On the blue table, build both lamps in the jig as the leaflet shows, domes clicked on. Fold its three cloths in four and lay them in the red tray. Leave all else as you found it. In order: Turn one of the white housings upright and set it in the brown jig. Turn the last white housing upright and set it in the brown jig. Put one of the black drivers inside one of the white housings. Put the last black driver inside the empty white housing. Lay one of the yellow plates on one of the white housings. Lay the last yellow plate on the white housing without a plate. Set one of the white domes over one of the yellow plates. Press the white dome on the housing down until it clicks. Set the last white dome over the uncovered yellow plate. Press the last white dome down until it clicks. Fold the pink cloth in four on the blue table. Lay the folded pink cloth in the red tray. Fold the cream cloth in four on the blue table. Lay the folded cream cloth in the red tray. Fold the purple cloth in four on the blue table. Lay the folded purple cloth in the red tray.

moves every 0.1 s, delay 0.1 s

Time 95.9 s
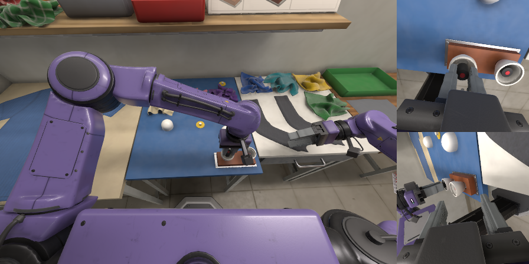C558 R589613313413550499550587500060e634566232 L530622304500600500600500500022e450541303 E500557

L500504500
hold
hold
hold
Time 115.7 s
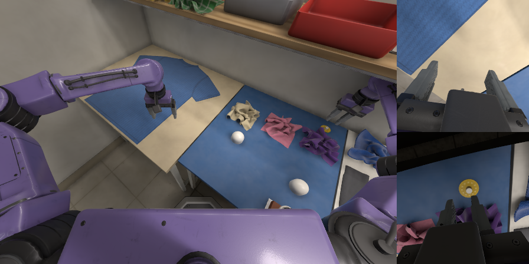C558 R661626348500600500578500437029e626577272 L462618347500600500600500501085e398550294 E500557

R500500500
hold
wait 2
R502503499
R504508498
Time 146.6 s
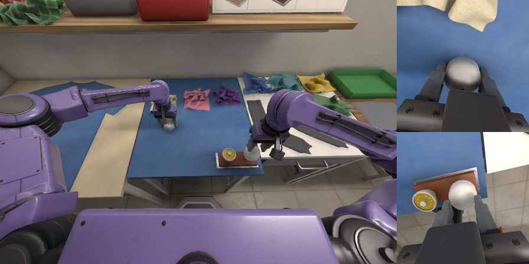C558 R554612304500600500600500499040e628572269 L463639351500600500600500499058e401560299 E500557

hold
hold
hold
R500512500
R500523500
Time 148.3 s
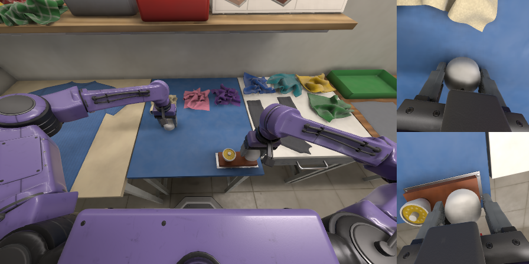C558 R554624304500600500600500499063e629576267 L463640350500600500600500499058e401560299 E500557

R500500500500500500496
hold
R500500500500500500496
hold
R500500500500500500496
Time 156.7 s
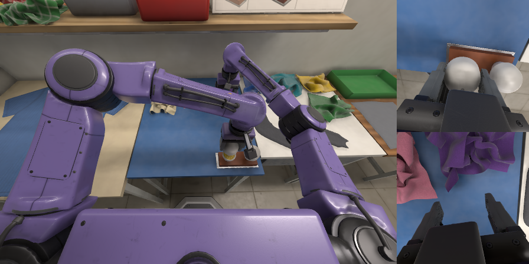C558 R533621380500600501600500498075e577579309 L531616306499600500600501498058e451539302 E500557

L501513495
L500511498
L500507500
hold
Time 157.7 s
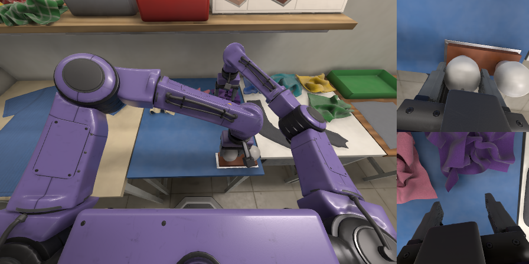C558 R533621380500600501600500498075e577579309 L531622304500600500600500498058e451541303 E500557

L500504500
L500504500
hold
hold
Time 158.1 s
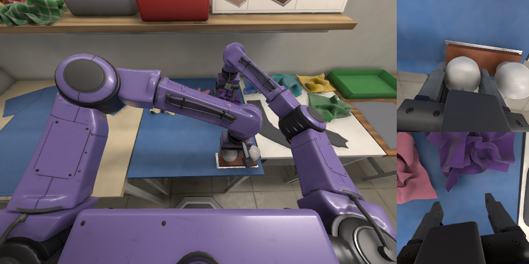C558 R533621380500600501600500498075e577579309 L531623304500600500600500498058e451542303 E500557

hold
L500502500
L500503500
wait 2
L500504500
L500505500
L499506500
L499507500
hold
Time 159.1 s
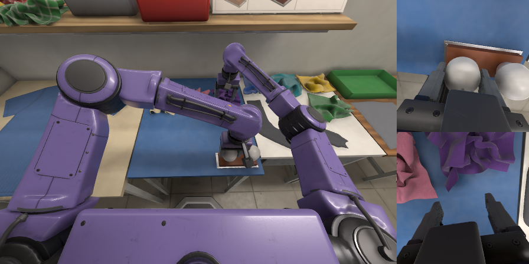C558 R533621380500600501600500498075e577579309 L531624304500600500600500498058e452542303 E500557

L500507500
hold
hold
L500503500
L500499500
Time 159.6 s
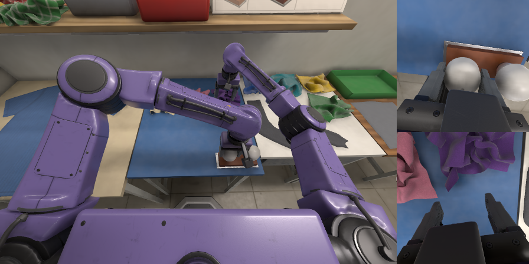C558 R533621380500600501600500498075e577579309 L531624304500600501600500498058e452542303 E500557

L500497500
L500496499
L500494499
L499494499e498499500
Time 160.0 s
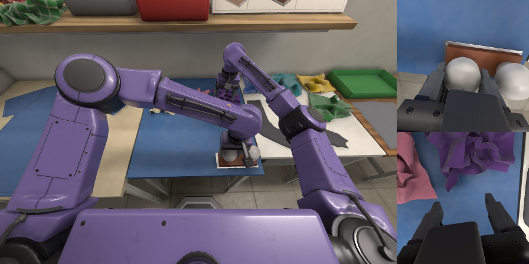C558 R533621380500600501600500498075e576579309 L531623303500600500600500498058e452541303 E500557

L500493500e498500500
L500494500
hold
L500498500
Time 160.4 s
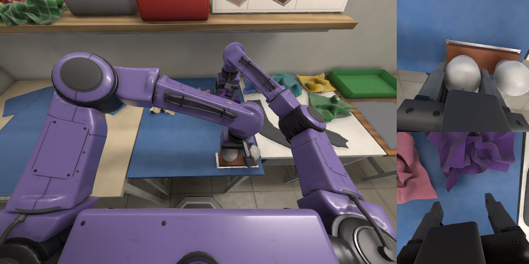C558 R533621380500600501600500498075e577579309 L531620303500600500600500498058e451541303 E500557

hold
hold
L500502500
L500504500
L500506500
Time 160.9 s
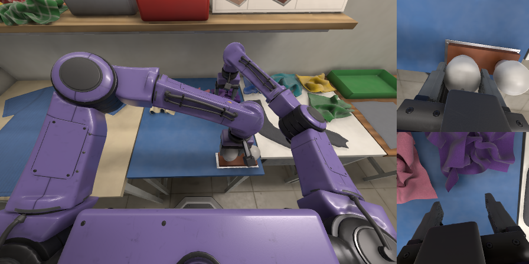C558 R533621380500600501600500498075e577579309 L531621304500600500600500498058e451541303 E500557

L500506500
L500506500
L500506500
L499505500
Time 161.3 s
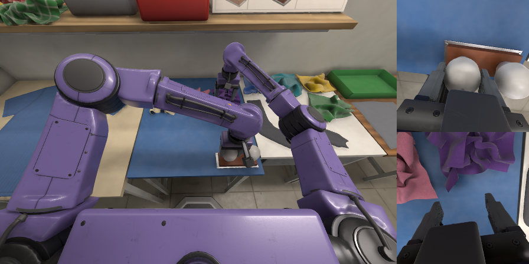C558 R533621380500600501600500498075e576579309 L531623304500600500600500498058e451542303 E500557

hold
hold
hold
hold
L500500500500500500512
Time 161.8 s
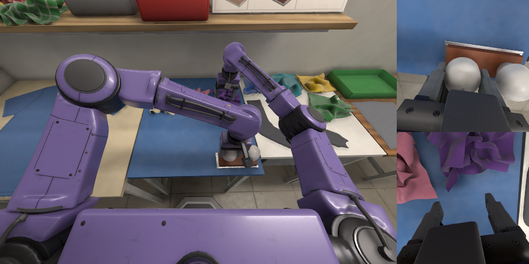C558 R533621380500600501600500498075e577579309 L531624304500600500600500498058e451542303 E500557

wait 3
L500499499
hold
hold
L500500500
hold
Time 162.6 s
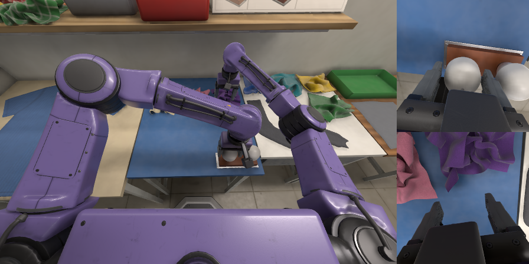C558 R533621380500600501600500498075e576579309 L531623304500600500600500498070e451542303 E500557

hold
L500488500
L500477500499499501500e497491497
L500467500e496487495
L500468500e496488495
L500477500
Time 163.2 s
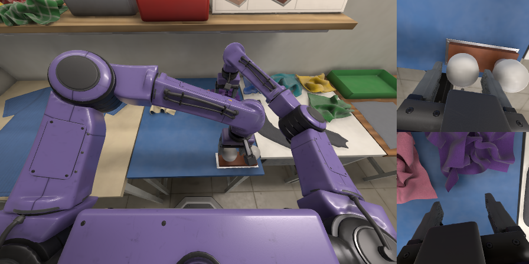C558 R533621380500600501600500499075e577579309 L531616304500600500600500499070e450538302 E500557

hold
hold
hold
L500500500500500500494
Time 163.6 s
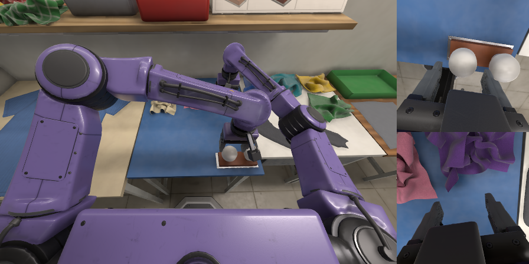C558 R533621380500600501600500498075e577579309 L531612304500600500600500499070e450537301 E500557

hold
L500500499500500500494
hold
L500500500500500500494
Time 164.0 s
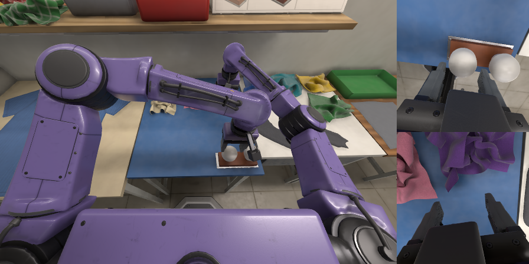C558 R533621380500600501600500498075e577579309 L531612304500600500600500499058e450537301 E500557

L500500500
L500500500500500500494
hold
L500500500500500500494
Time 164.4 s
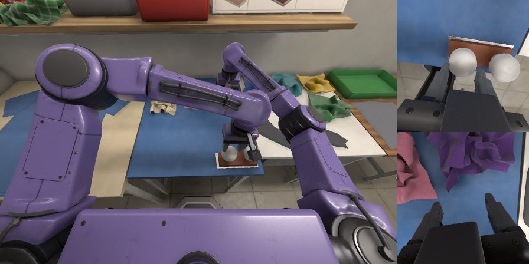C558 R533621380500600501600500498075e577579309 L531612304500600500600500499046e450537301 E500557

hold
L500500500500500500494
hold
L500500500500500500494
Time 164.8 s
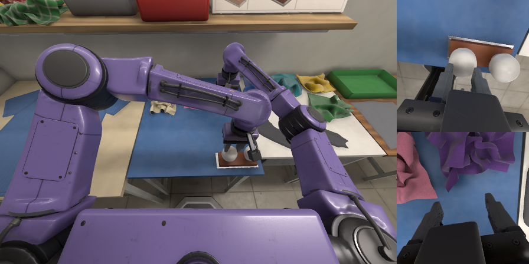C558 R533621380500600501600500498075e577579309 L531612304500600499600500499034e450537301 E500557

hold
L500500500500500500494
hold
L500500500500500500494
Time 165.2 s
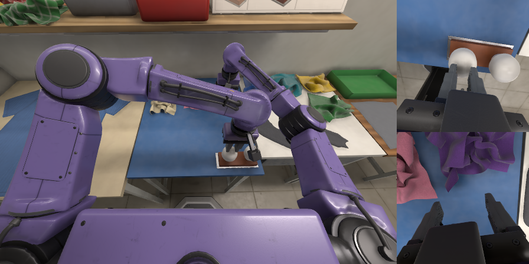C558 R533621380500600501600500498075e577579309 L531612304500600499600500499022e450537301 E500557

hold
L500500500500500500494
hold
L500500499500500500497
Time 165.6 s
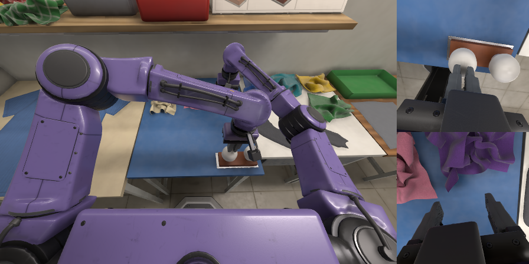C558 R533621380500600501600500498075e577579309 L531612304500600499600500499010e450537301 E500557

hold
L500500499500500500497
hold
hold
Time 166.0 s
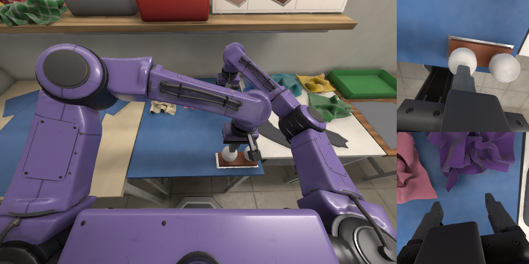C558 R533621380500600501600500498075e577579309 L531612303500600499600500499000e450537301 E500557

hold
L500502500
L500504501
L500506500
L500506500
L500505500
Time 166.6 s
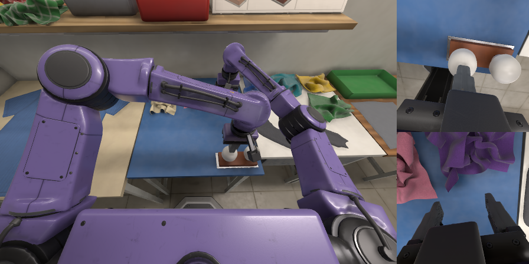C558 R533621380500600501600500498075e577579309 L531613304499600499600501499000e450537301 E500557

L500504500
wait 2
L499505500
L499507499
L499508499
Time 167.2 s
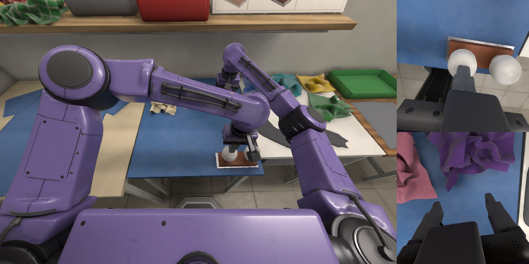C558 R533621380500600501600500498075e577579309 L531614304500600500600500499000e450537301 E500557

L500510500
L500510500
L499511500
L499512500
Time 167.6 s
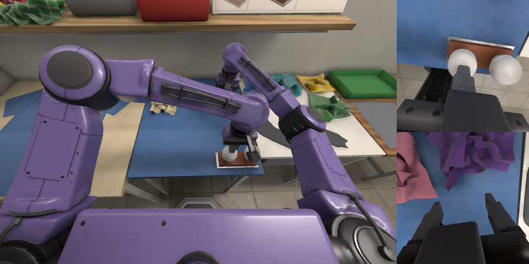C558 R533621380500600501600500498075e577579309 L532614304500600500600500499000e451537302 E500557

hold
hold
L499513500
L499514500
L499515500
L499516500e501509504
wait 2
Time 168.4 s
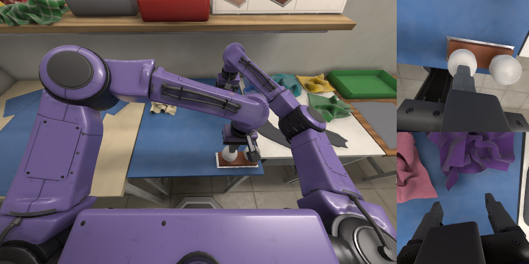C558 R533621380500600501600500498075e577579310 L532614304500600500600500499000e451538302 E500557

hold
L499510500
L499503500
L499498500
L500495500500500500540
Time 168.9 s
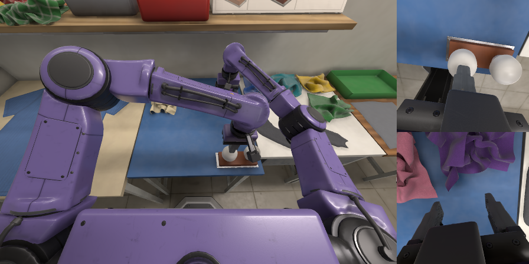C558 R533621380500600501600500498075e577579309 L532614304500600500600500499000e451538302 E500557

L500494500500500500540
L500495499500500500540
L500498500500500500533
hold
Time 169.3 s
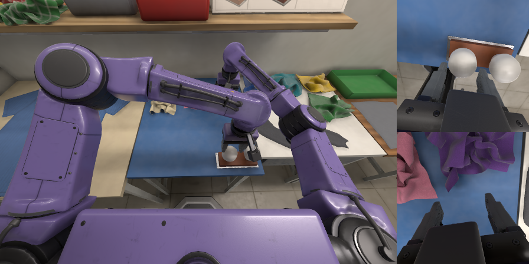C558 R533621380500600501600500498075e577579309 L531612304500600499600500499070e450536301 E500557

hold
hold
hold
L499512500e501508504
L499523500500501500500e503512506
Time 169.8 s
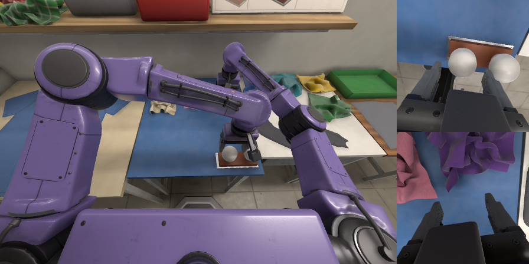C558 R533621380500600501600500499075e577579309 L531612304500600500600500499073e450537301 E500557

L499533499e504516508
L500532499e505514506
L500523499501500500500e503510504
hold
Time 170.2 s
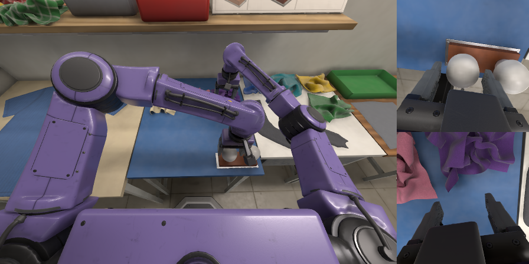C558 R533621380500600501600500499075e577579309 L531621303500600499600500498073e451541303 E500557

hold
hold
L499500500500500500496
hold
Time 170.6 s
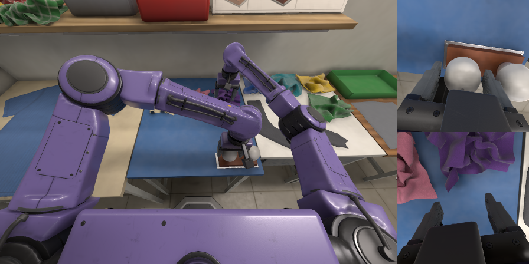C558 R533621380500600501600500498075e577579309 L531624303500600500600500498073e452542303 E500557

L500500500500500500496
hold
L500500500500500500496
hold
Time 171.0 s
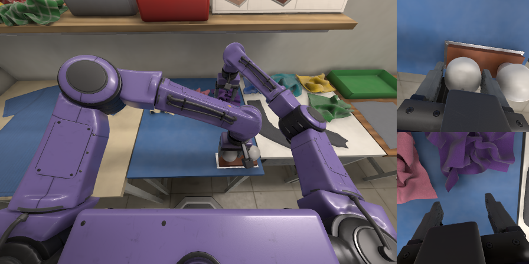C558 R533621380500600501600500498075e577579309 L531624303500600500600500498061e452542303 E500557

L500500500500500500496
hold
L500500500500500500496
hold
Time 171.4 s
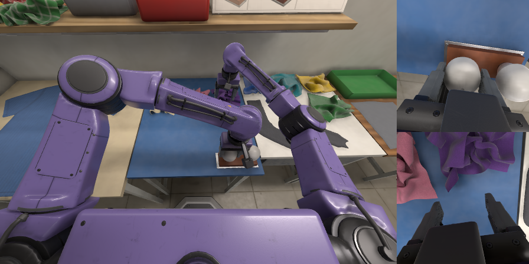C558 R533621380500600501600500498075e577579309 L531624304500600500600500498058e452542303 E500557

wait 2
L500498500
L500496500
L500494500
L500494500
L500494500
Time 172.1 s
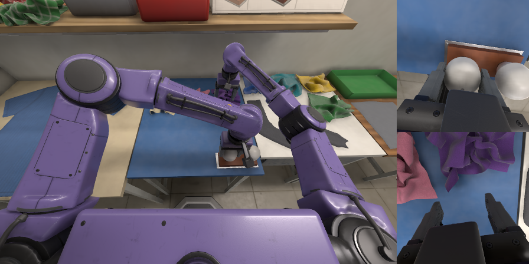C558 R533621380500600501600500498075e577579309 L531623303500600500600500498058e452542303 E500557

L500494500
hold
hold
hold
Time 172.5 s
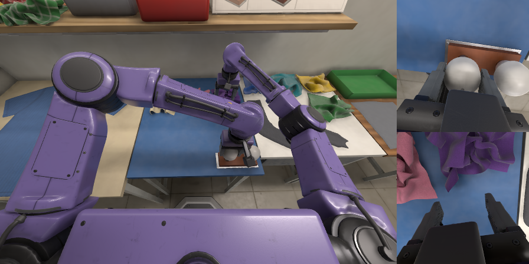C558 R533621380500600501600500498075e577579309 L531621304500600500600500498058e451540303 E500557

L500502500
L500505500
L500507500
L500507500
L500506499
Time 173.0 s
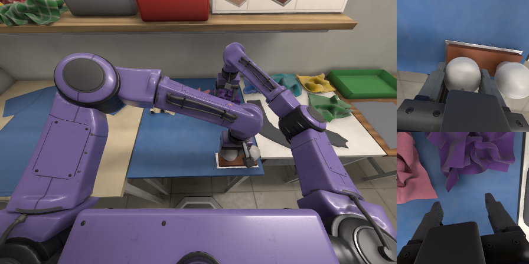C558 R533621380500600501600500498075e577579309 L531623304500600500600500498058e452541303 E500557

L500505499
hold
hold
hold
L500500500500500500515
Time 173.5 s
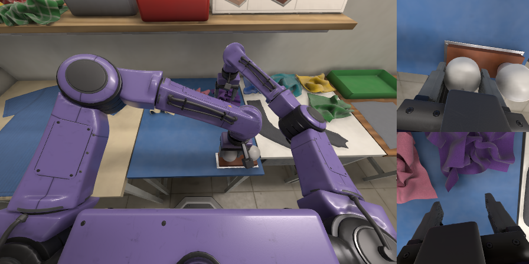C558 R533621380500600501600500498075e577579309 L531624304500600500600500498058e452541303 E500557

hold
hold
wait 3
L500493500e496501501
L499485500
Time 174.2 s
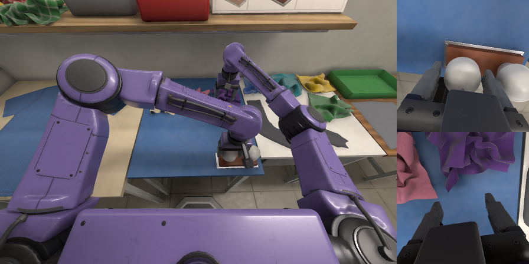C558 R533621380500600501600500498075e577579309 L531624303500600500600500498073e452541303 E500557

L499474501
L497468503499500499500
L489470510
L479478519e475495501
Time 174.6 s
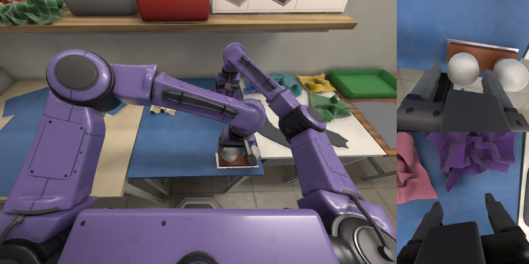C558 R533621380500600501600500498075e576579309 L531615304500600500600500498073e448537302 E500557

L469490529e469502504
L463498534e466507505
L460504537e465508504
L459505538e465510503
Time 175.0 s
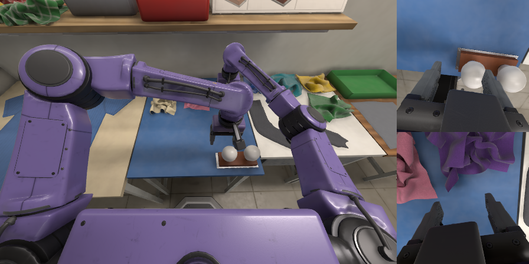C558 R533621380500600501600500499075e577579309 L520611314501600499600499498073e437539303 E500557

L460506539e468511503
L461507540e471513502
L463508541e475514502
L465510542e479515502
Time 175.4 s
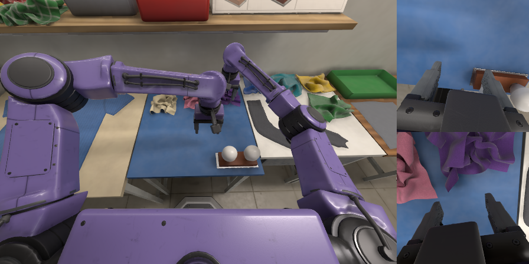C558 R533621380500600501600500499075e577579309 L506614328501600499600499498073e426543304 E500557

L466510543e482515502
L466512543e485515502
L466511543e487514501
L467511544e491515502
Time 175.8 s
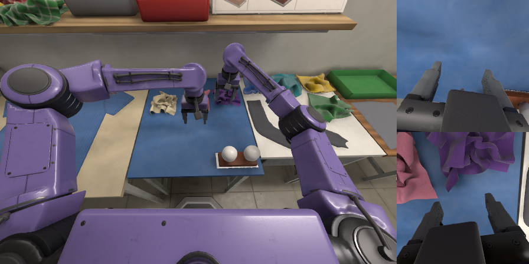C558 R533621380500600501600500499075e577579309 L494618343501600499600499498073e420549304 E500557

L469508545e495515503
L470507546e499516504
L472505548e505515505
L474504548e510515506
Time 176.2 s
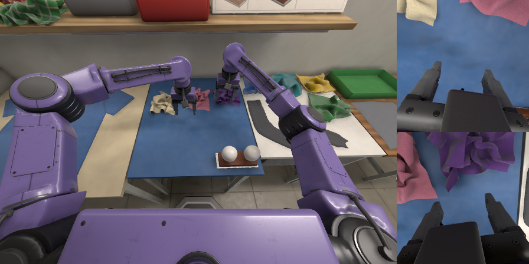C558 R533621380500600501600500498075e577579309 L483620359501600499600499498073e419554306 E500557

L477502545e515513507
L480502540e516512506
L484501531e514511505
L489501523
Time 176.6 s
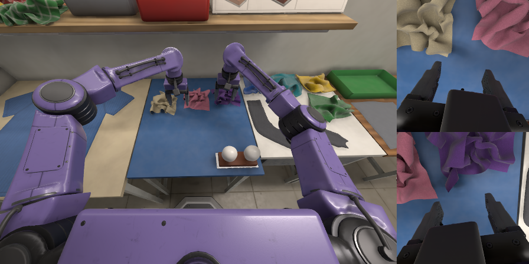C558 R533621380500600501600500498075e577579309 L474622374501600499600499498073e424559308 E500557

L494500513
hold
hold
hold
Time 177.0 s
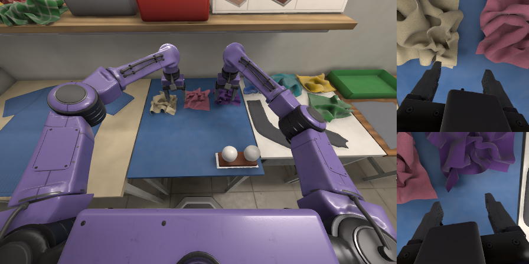C558 R533621380500600501600500498075e577579309 L472622379501600499600499498073e426560308 E500557

hold
L500500500
R501500499 L502500499
R503500497500501500500 L503500498 B502500503
R505500493 L505500495500501500500 B505500507
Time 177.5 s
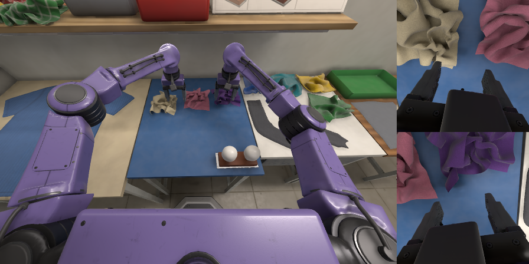C558 R533621380500600501600500498075e577579309 L472622379501600499600499498073e426560309 E500557

R506500490 L506500493 B508500512
R507501488499501500500 L507501490500502500500 B511500515
R509500484499502500500 L509500488 B513500518
R514499481500503500500 L513500486500503500500 B514500520
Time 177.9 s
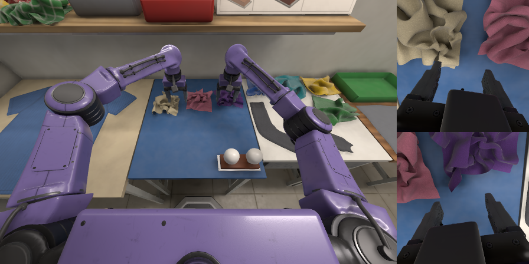C558 R535621377500600501600500497075e581580308 L474622376500600500600500497073e425559308 E500557

R517500478500503500500e530505488 L518500485500503500500 B515500522
R521500476500504500500e531504487 L521500484500504500500 B516500523
R522500475499504500500e531503485 L523500484500504500500 B517500523
R523500475499505500500e532500483 L524500485500504500500 B516500523
